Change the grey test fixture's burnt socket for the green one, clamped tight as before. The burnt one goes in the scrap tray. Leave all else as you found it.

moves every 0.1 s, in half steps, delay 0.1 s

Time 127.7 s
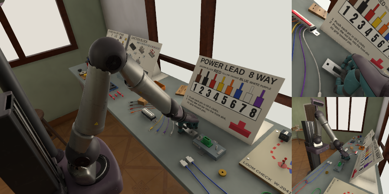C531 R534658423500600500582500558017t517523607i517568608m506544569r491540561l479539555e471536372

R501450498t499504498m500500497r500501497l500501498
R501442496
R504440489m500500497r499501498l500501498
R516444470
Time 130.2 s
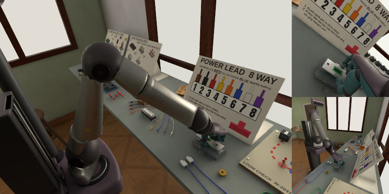C531 R553649391499600502581500559018t517523607i517568608m506545563r490543556l478542551e472535358

R498518499
hold
hold
hold
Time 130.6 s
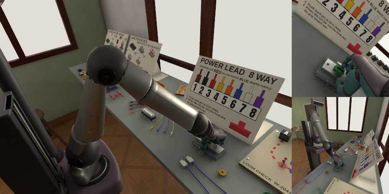C531 R553653391499600502581500559018t517524607i517568608m506545563r490543556l478542551e474537356

Rt499503498i501495498
Rt500501500i501498500
R498500499t500499500i500501500
Rt500496500i500503500
Rt499494500i499505500
Rt499491501i499510499m500499505r500500503l500498504
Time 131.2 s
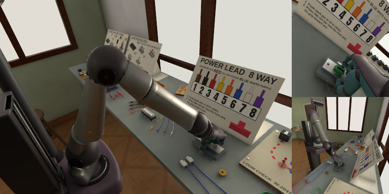C531 R552653391499600502581500559023t516520607i517572608m506545563r490543556l478542551e474537356

Rt500496500i499507499m500498507r500499504l500499503
Rt500499500m500499507r500498507l501498506
R498496499m500500506
R498488499i500499500m500501504r500501503l500500503
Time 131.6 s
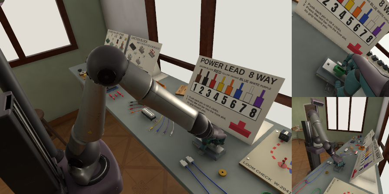C531 R552653391499600502581500559030t516516607i516579607m506543570r490541562l479539556e474537356

R498476499r500500502l500500502
R498456499498500499500m500500501r500500502
R498444499m500500501
R498444499496500499500r500499501
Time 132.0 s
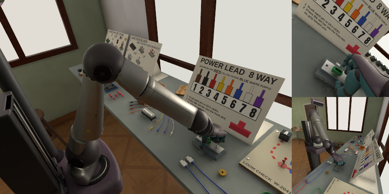C531 R552647391500600501581500559029t516516607i516578607m506543574r490541565l479539559e470535359

R498456499l500500501
R500472500
hold
hold
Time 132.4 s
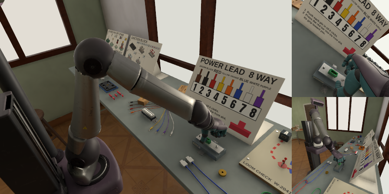C531 R552642391500600500581500559030t516516607i516578607m506544574r490540566l478539560e466533361

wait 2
Rt500500501i499501502
Rt501496508i498507510
Rt502487515i499517516
Rt500478514i500521513
